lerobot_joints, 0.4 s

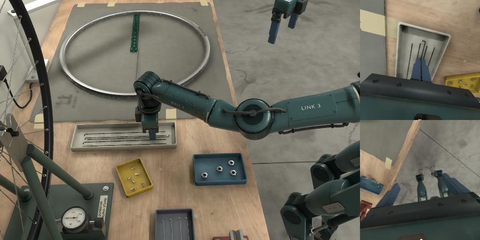R joints 104 3 -82 83 103 -100 82, 412 64 263, 0 0 -100, 0 -100 0, 110. L joints 64 42 -48 38 59 -89 -146, 562 500 20, -1 0 -100, -70 71 1, 1. Torso joints 440. Camera 52 930 796, 46 -51 -73, -74 -68 0
{"right_j1.pos": 103.9, "right_j2.pos": 2.9, "right_j3.pos": -81.8, "right_j4.pos": 82.6, "right_j5.pos": 102.8, "right_j6.pos": -100.4, "right_j7.pos": 81.9, "right_grip.pos": 100, "left_j1.pos": 64.3, "left_j2.pos": 41.9, "left_j3.pos": -47.8, "left_j4.pos": 37.6, "left_j5.pos": 59.5, "left_j6.pos": -89.4, "left_j7.pos": -146.5, "left_grip.pos": 1, "t1.pos": 440.3}

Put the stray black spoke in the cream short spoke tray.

{"right_j1.pos": 103.9, "right_j2.pos": 2.9, "right_j3.pos": -81.8, "right_j4.pos": 82.6, "right_j5.pos": 102.8, "right_j6.pos": -100.4, "right_j7.pos": 81.9, "right_grip.pos": 100, "left_j1.pos": 64.3, "left_j2.pos": 41.9, "left_j3.pos": -47.8, "left_j4.pos": 37.6, "left_j5.pos": 59.5, "left_j6.pos": -89.4, "left_j7.pos": -146.4, "left_grip.pos": 14, "t1.pos": 440.3}
